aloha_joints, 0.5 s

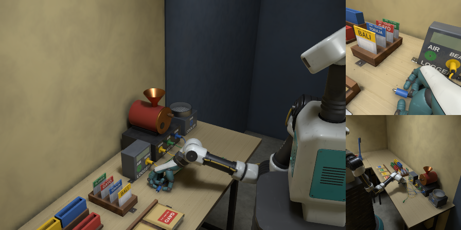R joints 12 11 97 28 -65 19, 527 -217 817, 7 47 -88, 99 -16 -1, 12, tips 17 28 107, 17 66 108, 6 44 74, -10 41 66, -22 39 59. Torso joints 364. Base. Camera 224 895 1782, 19 -86 -47, -98 -22 0
[0.201, 0.192, 1.696, 0.488, -1.136, 0.327, 0.13, 0.017, 0.028, 0.107, 0.017, 0.066, 0.108, 0.006, 0.044, 0.074, -0.010, 0.041, 0.066, -0.022, 0.039, 0.059, 0.364, 0.000, 0.000, 0.000]

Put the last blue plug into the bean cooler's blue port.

[0.202, 0.192, 1.702, 0.485, -1.143, 0.331, 0.04, 0.017, 0.033, 0.107, 0.019, 0.058, 0.108, 0.006, 0.044, 0.073, -0.010, 0.040, 0.066, -0.021, 0.040, 0.058, 0.364, 0.000, 0.000, 0.000]
